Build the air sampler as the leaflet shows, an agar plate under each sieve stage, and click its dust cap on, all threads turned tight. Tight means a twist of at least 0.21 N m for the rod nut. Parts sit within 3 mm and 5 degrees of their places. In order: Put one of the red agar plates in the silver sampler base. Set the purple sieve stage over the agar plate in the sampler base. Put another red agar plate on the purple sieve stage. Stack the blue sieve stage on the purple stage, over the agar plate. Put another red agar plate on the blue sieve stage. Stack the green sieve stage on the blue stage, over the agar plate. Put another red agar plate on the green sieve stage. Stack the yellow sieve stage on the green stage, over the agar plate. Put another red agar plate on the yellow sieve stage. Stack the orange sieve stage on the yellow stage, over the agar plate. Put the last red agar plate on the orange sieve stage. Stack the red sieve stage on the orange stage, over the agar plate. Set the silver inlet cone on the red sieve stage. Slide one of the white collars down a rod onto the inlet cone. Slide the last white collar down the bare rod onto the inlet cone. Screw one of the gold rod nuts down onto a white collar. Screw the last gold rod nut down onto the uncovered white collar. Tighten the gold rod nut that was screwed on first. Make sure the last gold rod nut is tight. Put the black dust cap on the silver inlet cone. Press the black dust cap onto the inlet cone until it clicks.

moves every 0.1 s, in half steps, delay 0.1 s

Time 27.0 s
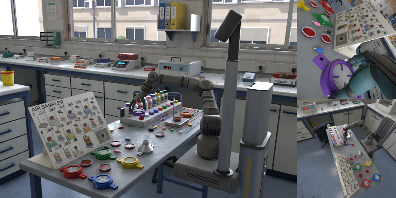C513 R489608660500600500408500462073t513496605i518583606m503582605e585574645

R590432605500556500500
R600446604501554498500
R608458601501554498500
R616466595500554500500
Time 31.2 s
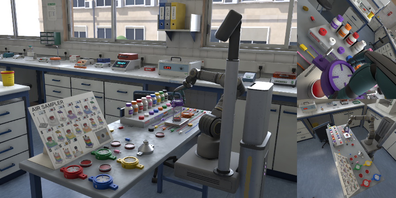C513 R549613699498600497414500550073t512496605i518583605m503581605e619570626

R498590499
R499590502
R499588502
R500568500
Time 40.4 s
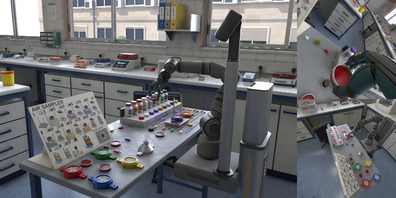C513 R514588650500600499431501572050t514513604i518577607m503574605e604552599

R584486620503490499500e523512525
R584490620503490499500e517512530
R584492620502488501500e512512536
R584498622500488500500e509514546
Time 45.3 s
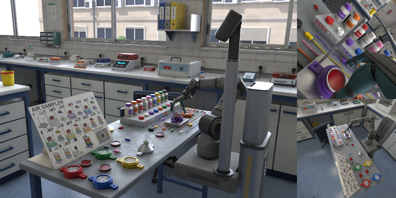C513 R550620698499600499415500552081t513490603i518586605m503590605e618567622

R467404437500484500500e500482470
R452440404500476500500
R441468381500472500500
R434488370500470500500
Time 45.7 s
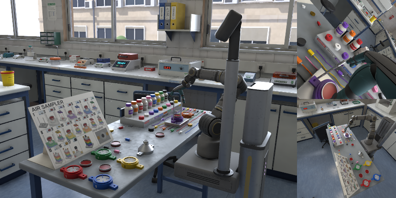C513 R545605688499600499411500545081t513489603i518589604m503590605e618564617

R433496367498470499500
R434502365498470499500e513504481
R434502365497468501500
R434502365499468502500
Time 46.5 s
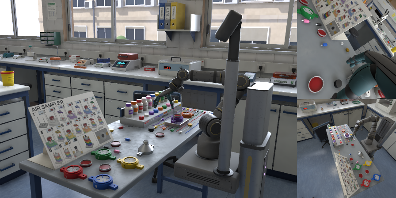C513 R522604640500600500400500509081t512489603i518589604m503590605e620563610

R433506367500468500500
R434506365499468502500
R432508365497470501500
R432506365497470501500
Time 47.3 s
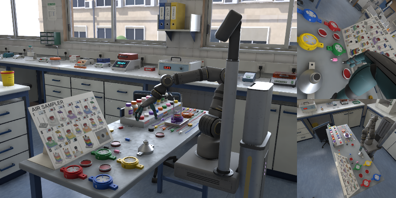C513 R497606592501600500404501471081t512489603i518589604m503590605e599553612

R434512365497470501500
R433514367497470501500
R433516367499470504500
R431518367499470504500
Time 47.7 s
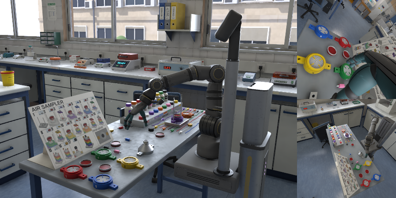C513 R486608567501600500412501453081t512489603i518589604m503590605e582548601

R433520367499470504500
R433522369499468502500
R433526369499468502500
R433534369499468502500e414558403
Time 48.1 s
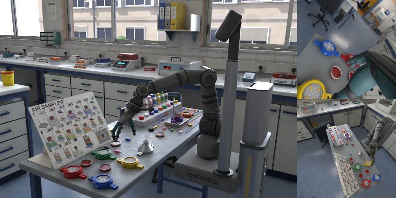C513 R474612543501600501422501437081t512489603i518589604m503590605e566550581

R436542372497470501500e412570413
R438554378497470501500
R443564388497470503500
R455574413499474504500
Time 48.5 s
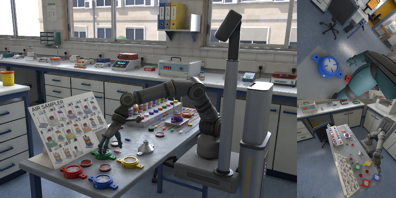C513 R461621517501600501437501422081t512489603i518589604m503590605e546566563

R469572444499478504500
R482548472
R493522491
hold
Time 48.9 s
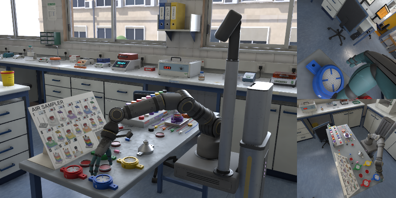C513 R455632507500600501447500415081t512489603i518589604m503590605e539575560

hold
hold
R501514503500498500500
R502530501
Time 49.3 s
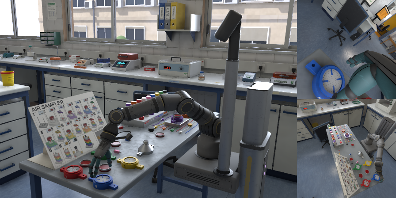C513 R455633507499600500448500415081t512489603i518589604m503590605e539575560

R502544501
R502544501
R501536503
R501526503
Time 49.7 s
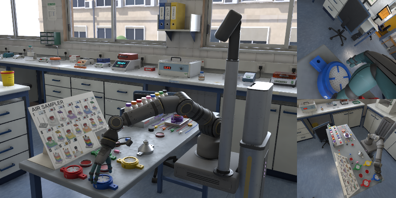C513 R456640507500600500448500415081t512489603i518589604m503590605e538576559

R499514502
hold
hold
hold
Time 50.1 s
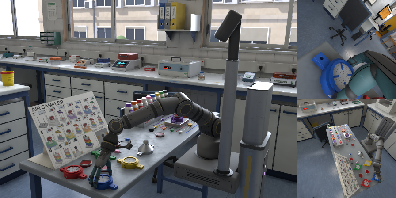C513 R456643507500600500448500415081t512489603i518589604m503590605e538577559

hold
hold
R501498503
R503498503
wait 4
Rt500509501i500494501m500496500
Rt500510501i500493501m500495500
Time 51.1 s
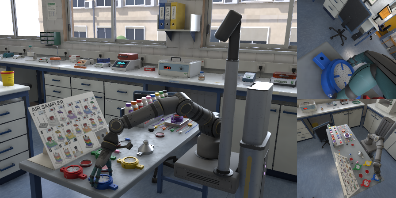C513 R456642507500600500448500415081t512489603i518589604m503590605e538577559

Ri500498501m500495500
Rt500502501i500501500m500495500
Rm500495500
Rt500506501i500494501m500499500
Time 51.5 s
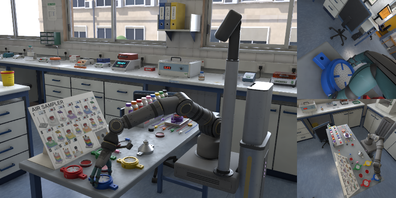C513 R456642507500600500448500415077t512496604i518587605m503584605e538577559

Rt500514501i500494501
Rt501517501i500494501
Rt501515501m500498500
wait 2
Rt500509501i500496501m500499500
Rt500502500i500499500m500499500
Rt500499500i500501500m500501500
Rt500499500i500502500m500502500
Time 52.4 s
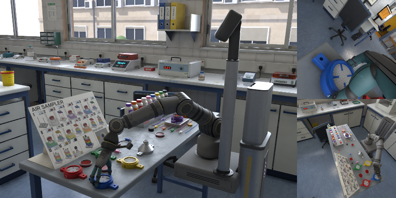C513 R456642507499600500448500415076t512496604i518586605m503583605e538577559

Rt500498500m500503500
Rt500498500m500503500
Rt500494499m500505500
Rt501496499i500503499
Rm500502500
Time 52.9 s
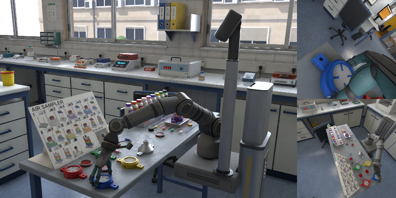C513 R456642507500600500448500415081t512491603i518586605m503587605e538577559

hold
hold
Rt500501501
hold
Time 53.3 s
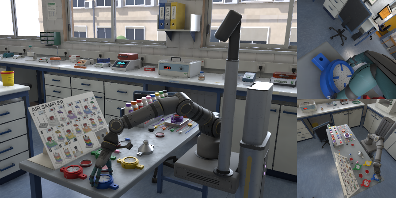C513 R456642507500600500448500415081t513489603i518589604m503590605e538577559

Rt500501500
hold
hold
R499496502
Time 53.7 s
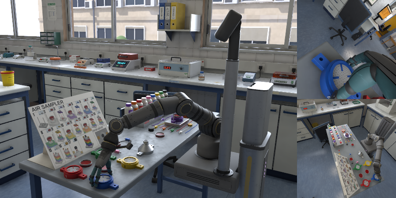C513 R456642507500600500448500415081t513489603i518589604m503590605e538577559

R499490502
R501486503499500497500
R501486503
R501492504
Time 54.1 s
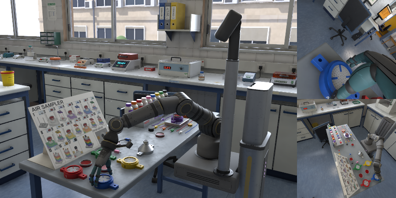C513 R456641507500600500448500415081t513489603i518589604m503590605e538577559

R501502504
R501510503
R499510502
R499508502
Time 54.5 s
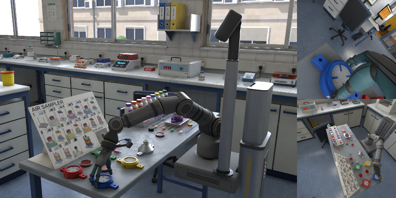C513 R456642507501600500448500415081t513490603i518589604m503590605e538577560

hold
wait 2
Rt500505502i499496501m500496500
Rt500506502i499495501m500495500
Ri500495501m500495500
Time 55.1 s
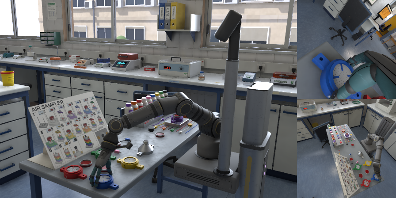C513 R456642507501600500448500415081t513492604i518586605m503587605e537577560

Rt500499499i500499500m500495500
Rm500495500
Rm500495500
Rt499502501i500499500m500499500
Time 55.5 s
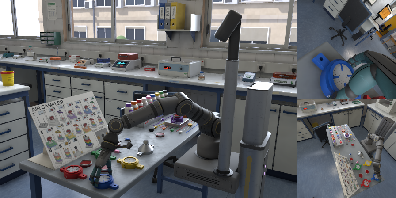C513 R456643507501600500448500415078t513492604i518585605m503582605e537577560

Rt499509502i500496501m500499500
Rt500513502i500493501m500498500
Rt500513502m500497500
Ri500493501m500495500
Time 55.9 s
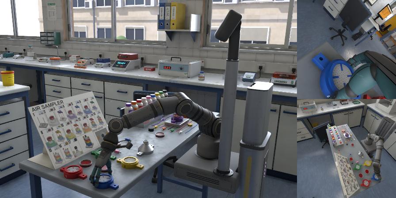C513 R456642507501600500448500415075t513495604i518583605m503582605e537577560

Rt501510501
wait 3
R502474505t500512502i499492502
R505446510t500518502i499488502m500493500e515484501
R511410527t500519502
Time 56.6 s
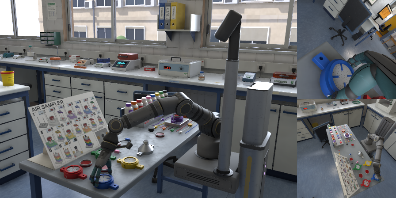C513 R456640507501600500448500415074t513495604i518583606m503581605e538576560

R522388546i500487501m501492500
R533386574t500519501
R542396596
R551414612
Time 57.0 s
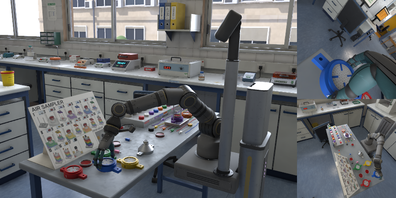C513 R459624514500600500448500415073t513496604i518582605m503581605e544568564

R553426623
R557438629
R559446632
R560454634501502498500
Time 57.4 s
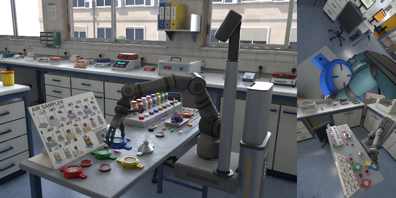C513 R469610535500600499448500415073t513496604i518582605m504581605e556555576

R559460636501506498500
R561466637501518498500
R561468637503530499500
R562472640503538499500e595492579
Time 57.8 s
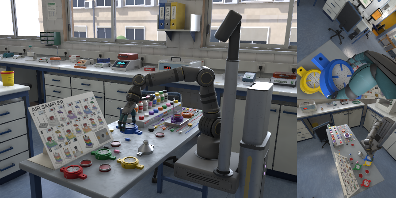C513 R479603559500600499444499417073t513496604i518582605m504581605e569549589

R560474639503542499500
R560478639500542500500
R560480639500542500500
R562482640501542498500
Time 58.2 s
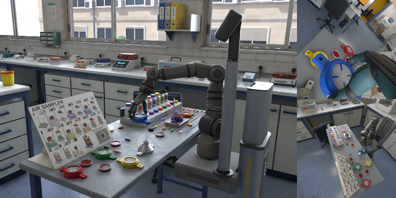C513 R491598583500600499426500433073t513496604i518582605m504581605e586548603

R562482640501542498500
R560484641501542498500
R560486641503542499500
R560488641503542499500
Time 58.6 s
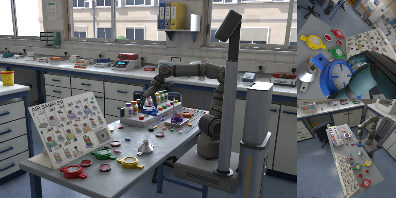C513 R503595611500600499409499457073t513496604i518582605m504581605e602552606

R562488640503542499500
R562488641500544500500
R562490641501544498500e511504493
R562492641501542498500
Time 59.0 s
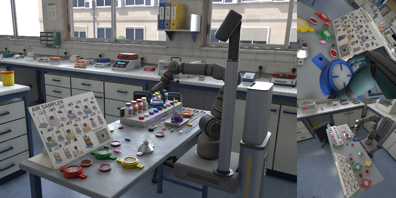C513 R513593633500600499402500479073t513496604i518582605m504581605e607554605

R562492641503542499500t501519501i498488501
R562494641503542499500
R560494641503542499500
R560496641503542499500
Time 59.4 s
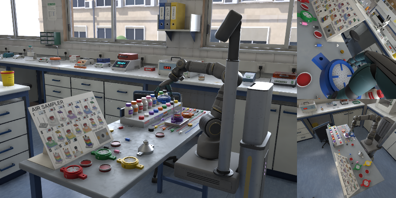C513 R525592658500600499400500505073t514496604i517582605m503581605e605553605

R560496641503544499500e459492530
R562494641503544499500e470502547
R558494638503542499500e484514562
R551496623503536499500e492520563
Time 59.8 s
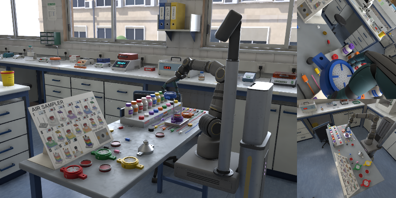C513 R538591686500600499406500534073t514496604i517582605m503581605e598553613

R540498600503530499500e497522556
R524498562e498514535
R511498529502510501500
hold
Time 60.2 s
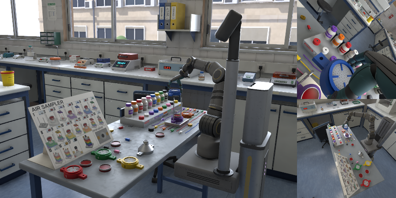C513 R544592701500600499413501549073t514496604i517582605m503581605e598556620

hold
hold
hold
hold
R498498499t499519502i500487502
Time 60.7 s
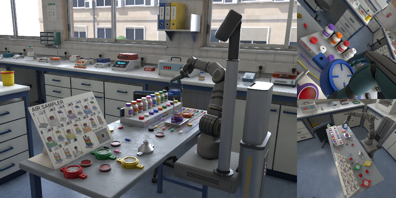C513 R545591702500600499413500550073t514496604i517582605m503581605e598556620

hold
R498498499
hold
hold
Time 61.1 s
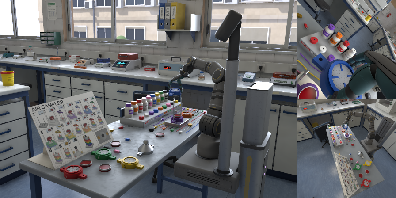C513 R545591702500600499413500550073t513495604i518582606m503580605e598556620

R508500495497498501500
R519500490495498502500
R524502487494498504500
R520504490495500502500
R513508492t501519501m500493500
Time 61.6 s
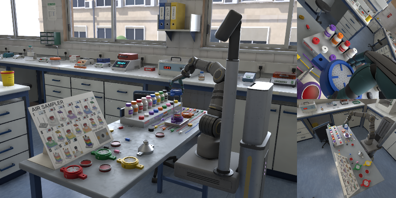C513 R548592700498600497413500549073t513495604i518582606m503580605e600556619

R508508495497500501500
R503510497
R500510500
R499512502
